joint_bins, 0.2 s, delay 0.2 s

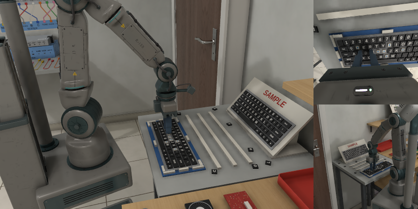R joints 27 0 12 141 0 39 0, 339 -73 25, 0 0 -100, -26 -97 0, 22. Torso joints 346. Base. Camera -25 -799 518, 37 82 -44, 90 -43 -5

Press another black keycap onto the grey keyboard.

128 127 128 128 128 129 128 4 128 128 128 128
